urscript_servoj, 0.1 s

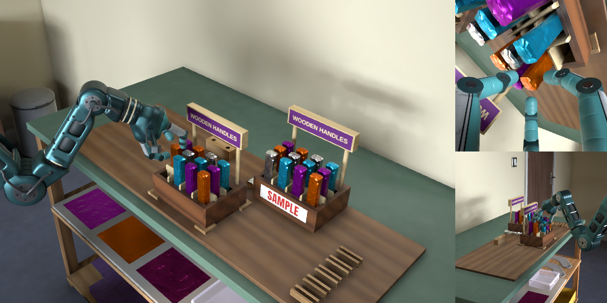R joints -4 22 123 -11 -81 -139, 592 49 164, 51 29 -81, -78 55 -29, 40, tips 0 -28 152, 24 14 153, -24 14 152. Torso joints 607. Base. Camera 436 -1001 834, 23 80 -55, 96 -26 2
servoj([-0.0629, 0.3799, 2.1418, -0.1950, -1.4085, -2.4196])
rq_move(186)
set_thumb([0.000, -0.028, 0.152])
set_index([0.024, 0.014, 0.153])
set_middle([-0.024, 0.014, 0.152])
set_torso([0.607])
set_base([0.000, 0.000, 0.0000])

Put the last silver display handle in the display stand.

servoj([-0.0556, 0.4086, 2.1789, -0.1865, -1.4731, -2.4362])
set_thumb([0.000, -0.029, 0.152])
set_index([0.024, 0.014, 0.152])
